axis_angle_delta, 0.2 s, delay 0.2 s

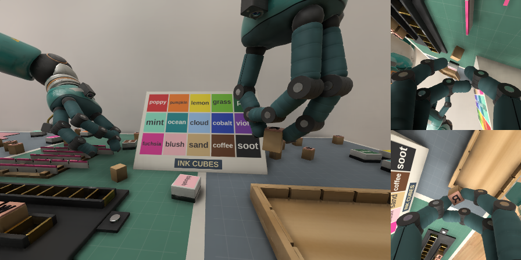R 345 -60 100, 0 1 -100, -87 -49 0, 0, tips 0 -14 145, 12 15 146, -12 -11 127. L 410 191 55, -36 -72 -60, 92 -16 -36, 7, tips 0 21 146, 12 -20 147, -12 13 126. Base. Camera 183 8 126, 98 9 -19, 9 -100 0

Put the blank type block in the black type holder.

right position: -0.2 1.7 0.2; rotation: 0.00 0.00 1.00 2.2; thumb: 0.0 0.9 -0.4; index: 0.0 -0.9 -0.3; middle: 0.0 -0.2 0.0
left position: 0.5 0.8 1.0; rotation: 0.45 -0.27 -0.85 7.1; gripper: 0.7; thumb: 0.0 0.0 0.0; index: 0.0 0.0 0.0; middle: 0.0 0.0 0.0
